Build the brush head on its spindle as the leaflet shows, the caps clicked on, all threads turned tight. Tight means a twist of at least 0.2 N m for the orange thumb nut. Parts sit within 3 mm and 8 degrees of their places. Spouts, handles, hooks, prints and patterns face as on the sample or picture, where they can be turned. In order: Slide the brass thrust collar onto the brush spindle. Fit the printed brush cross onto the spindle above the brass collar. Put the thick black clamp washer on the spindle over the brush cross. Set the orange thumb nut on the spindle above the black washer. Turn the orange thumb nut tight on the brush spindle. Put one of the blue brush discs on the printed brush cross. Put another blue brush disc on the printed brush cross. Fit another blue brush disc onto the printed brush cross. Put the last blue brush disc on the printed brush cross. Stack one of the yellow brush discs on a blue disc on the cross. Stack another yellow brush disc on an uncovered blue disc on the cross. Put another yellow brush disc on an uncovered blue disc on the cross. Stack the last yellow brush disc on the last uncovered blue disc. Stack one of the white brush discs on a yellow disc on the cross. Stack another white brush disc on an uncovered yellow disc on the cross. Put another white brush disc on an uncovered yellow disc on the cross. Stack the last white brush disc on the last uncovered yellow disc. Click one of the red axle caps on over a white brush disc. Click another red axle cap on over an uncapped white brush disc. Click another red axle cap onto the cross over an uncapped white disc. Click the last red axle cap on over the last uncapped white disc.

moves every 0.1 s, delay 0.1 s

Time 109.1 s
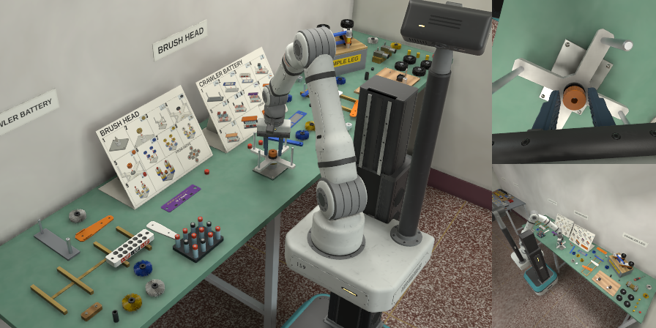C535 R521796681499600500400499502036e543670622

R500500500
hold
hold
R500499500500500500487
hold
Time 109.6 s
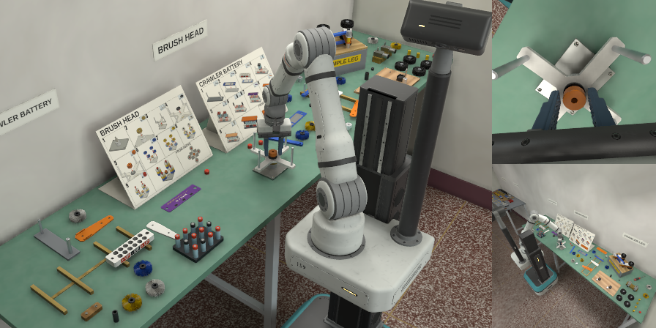C535 R521796681499600500401499489036e543670622

R500500500
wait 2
R501500500500500500493
R501500500500512500504
R501500500500533500500
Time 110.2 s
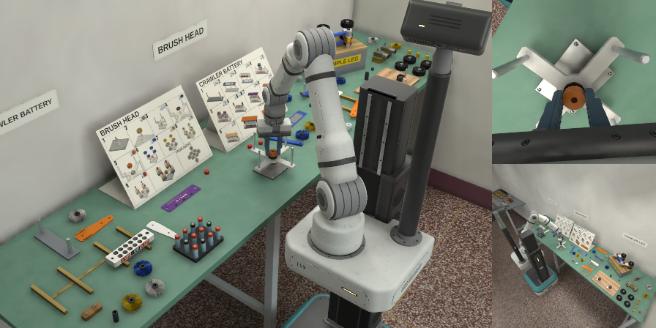C535 R521795681499600500401499489028e543669622

R500500500500552500500
R501500501500559500500
R501500500500560500500
R501500500500560501500
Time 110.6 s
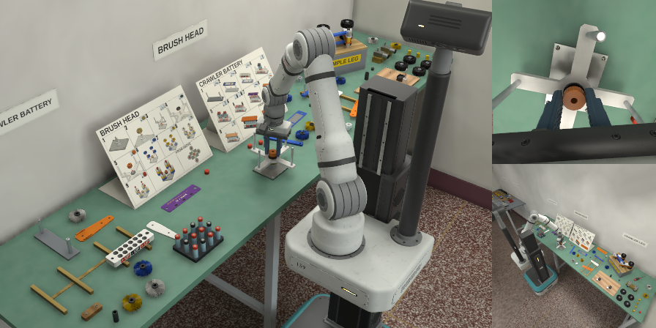C535 R521795681500600501410500544030e543669622

R501500500500547501500
R502500500500527501500
hold
hold
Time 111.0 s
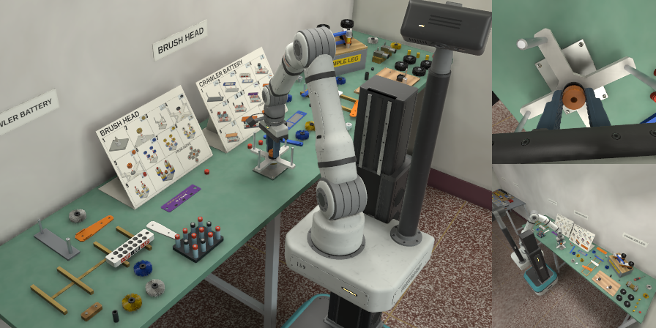C535 R521795682499600501451499587029e543669622

hold
R501501499499524500500
R501501499499546500500
R501501499499558500500
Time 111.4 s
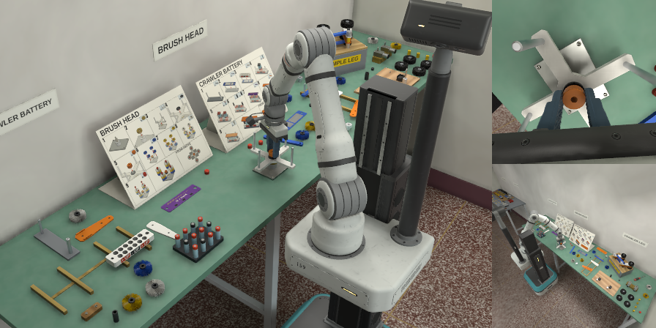C535 R521795682499600501461499592029e543669622

R500500499500559500500
R500500499500560500500
R500500499500556500500
R500500499500538500500
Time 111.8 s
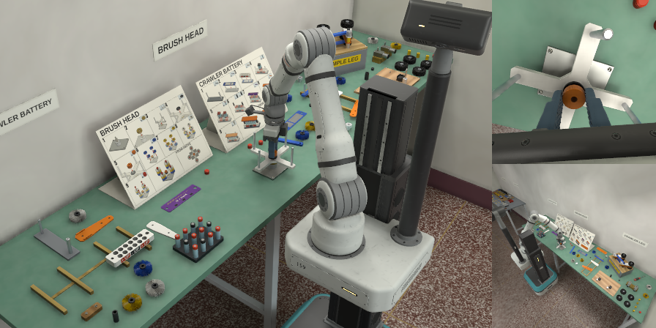C535 R521796682500600500537500593029e543670622

R500500499500517500500
hold
hold
R500500499500502500512
hold
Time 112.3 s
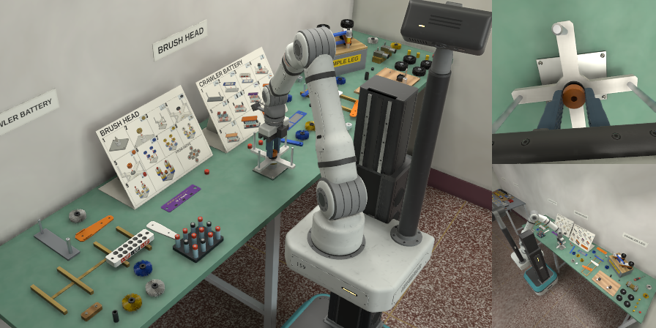C535 R521796682500600500565500576028e543670622

hold
hold
hold
hold
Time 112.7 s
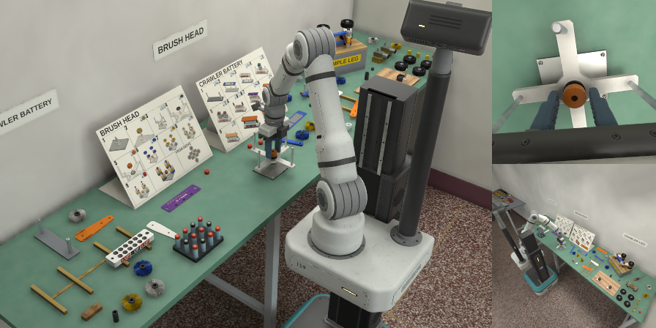C535 R521796681500600500566500575040e543670622

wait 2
R499484499
R498467497
R493454490
R487453481500499500529
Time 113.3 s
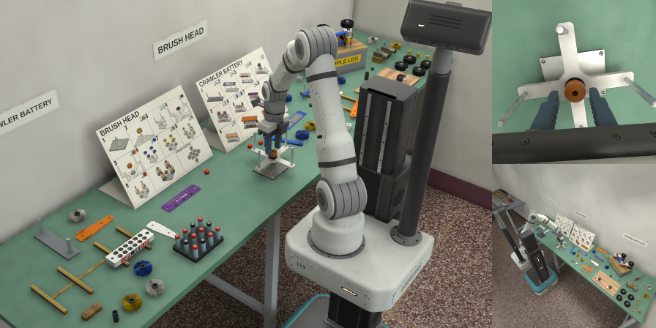C535 R521789681500600500566500575040e544667618

R478461471500495500500
R473472462500492500500
R469483456499491500500
R467489453499491500500
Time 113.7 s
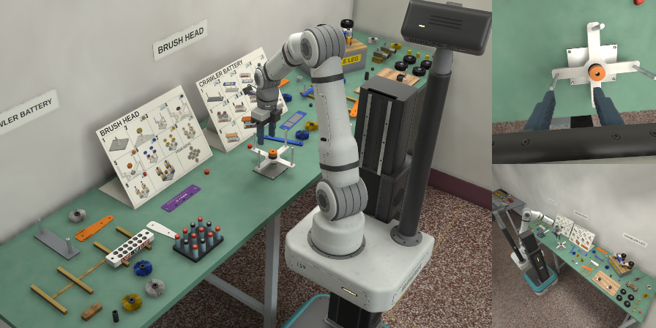C535 R513774670500600501561499579055e545660603

R467492452500491500500
R466493452500491500500
R466492453499492501500
R466493453499492501500
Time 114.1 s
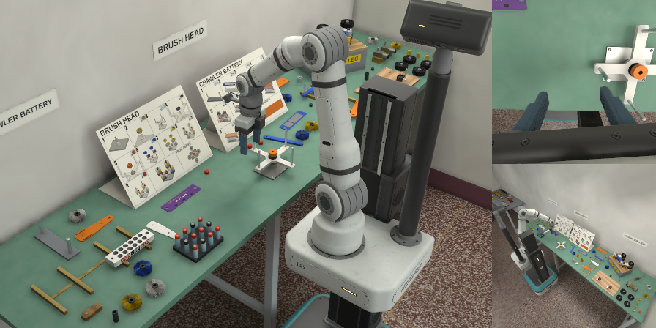C535 R499770651500600501551499586069e545657592

R467494453499492500500
R466495452500492500500
R465497452500492500500
R465499452499492501500
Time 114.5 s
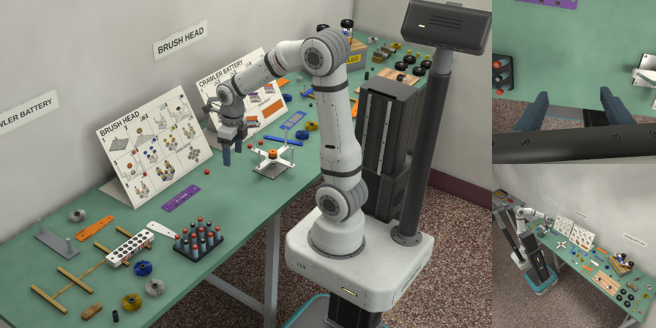C535 R486767632500600501541499591069e544656584

R466501453499491501500
R466503453499491501500
R465505452499492500500
R465507452499492500500
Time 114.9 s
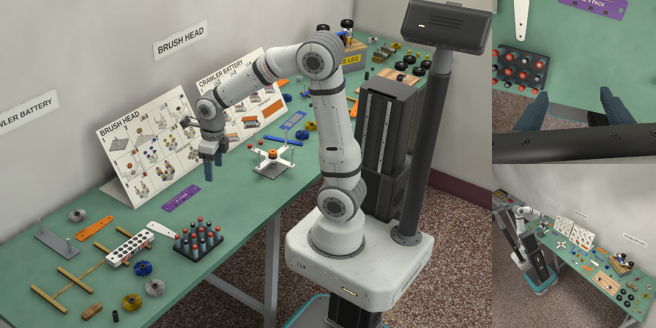C535 R472767613500600501530499595069e540656580

R465509453500492500500
R465510453500492501500
R465511453499492501500
R466511453499492500500
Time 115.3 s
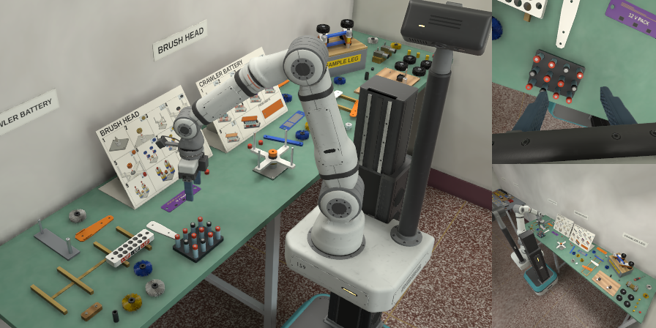C535 R458770594500600501519499598069e531658577

R466511453499492500500
R466512453500492500500
R466512453500492501500
R466511454499492501500
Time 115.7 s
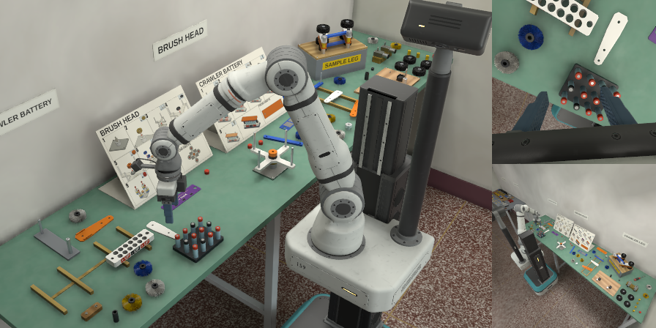C535 R444774575500600501508499600069e519663572

R471509461499493501500
R478507470499494500500
R488504483
hold
